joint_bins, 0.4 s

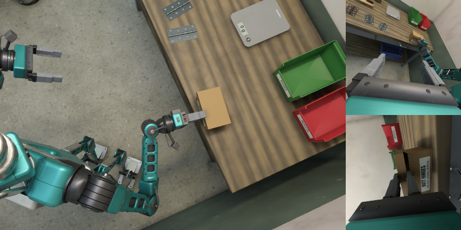R joints -10 26 -3 126 -47 -77 -24, 414 -440 82, 59 -79 -18, -11 15 -98, 21. L joints 42 29 -13 138 -102 91 28, 366 64 271, 35 -79 -50, -78 -54 32, 94. Torso joints 238. Camera 228 -395 1106, 14 6 -99, 36 -93 0

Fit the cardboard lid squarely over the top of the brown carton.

122 128 122 118 104 139 147 54 128 128 128 128 128 128 128 255 128
